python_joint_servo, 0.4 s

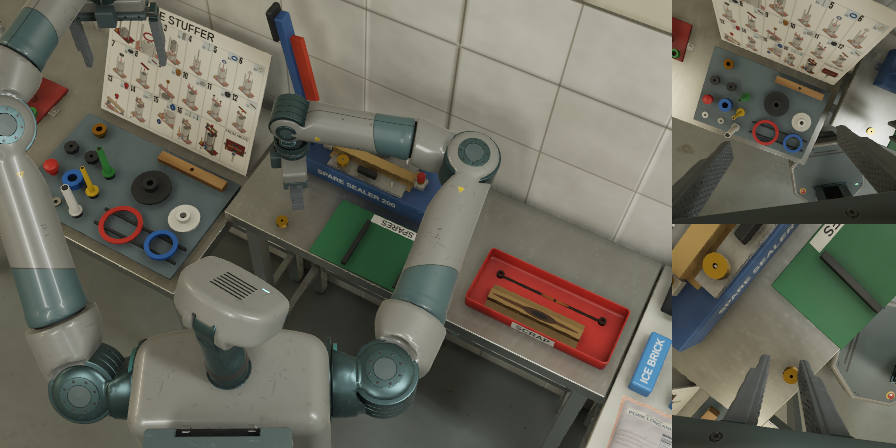R joints 96 27 -86 107 -83 95 -14, 560 -80 902, 1 0 -100, -100 -7 -1, 35. L joints 135 19 -125 55 -47 102 -153, 681 231 1192, 0 0 -100, 0 -100 0, 128. Torso joints 569. Base. Camera -488 -181 2447, 53 1 -85, 0 -100 -2
right.servo_j([1.678, 0.472, -1.496, 1.863, -1.455, 1.654, -0.243])
right.gripper.move(0.035)
left.servo_j([2.356, 0.340, -2.182, 0.965, -0.821, 1.776, -2.669])
left.gripper.move(0.128)
torso.move(0.569)
base.move(0.000, 0.000, 0.000)

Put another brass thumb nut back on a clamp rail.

right.servo_j([1.630, 0.399, -1.500, 1.892, -1.498, 1.641, -0.597])
left.servo_j([2.357, 0.340, -2.182, 0.966, -0.821, 1.776, -2.668])
